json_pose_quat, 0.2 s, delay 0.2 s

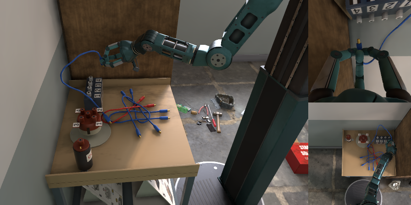R 572 -335 188, 89 -27 -36, 43 74 52, 8, tips 0 -12 152, 11 6 150, 11 -6 130. Base. Camera 659 632 705, -26 -74 -62, -96 29 5
{"arm": {"position": [0.572, -0.335, 0.188], "rotation": [0.561, 0.352, 0.745, 0.082], "gripper": 0.008, "thumb": [0.000, -0.012, 0.152], "index": [0.011, 0.006, 0.150], "middle": [0.011, -0.006, 0.130]}, "base": [0.000, 0.000, 0.000]}

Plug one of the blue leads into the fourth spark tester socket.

{"arm": {"position": [0.571, -0.335, 0.164], "rotation": [0.561, 0.352, 0.744, 0.083], "gripper": 0.013, "thumb": [0.000, 0.014, 0.135], "index": [-0.016, -0.009, 0.128], "middle": [0.012, -0.007, 0.131]}}
